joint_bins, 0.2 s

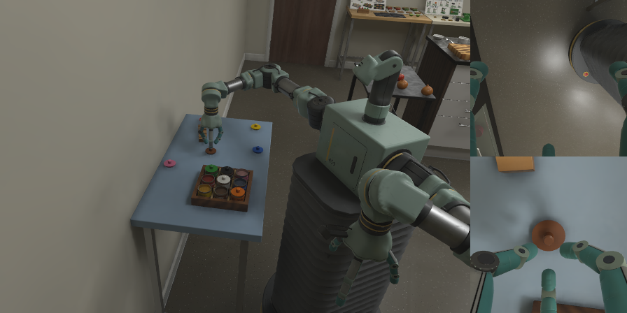R joints 73 92 -81 101 -121 99 29, 339 -567 59, 1 0 -100, -65 76 0, 31, tips 0 -23 147, 21 11 147, -20 12 147. L joints 129 72 -100 125 -113 133 -84, 329 352 265, 0 0 -100, 0 -100 0, 142, tips 0 82 147, 71 -41 147, -71 -41 147. Torso joints 329. Base. Camera 791 695 908, -34 -75 -57, -92 39 4

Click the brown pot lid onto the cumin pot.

127 127 128 126 127 130 126 55 128 128 128 128 128 128 128 128 128 128 128 128 128 128 128 128 255 128 128 128 128 128 128 128 128 128 128 128 128 128
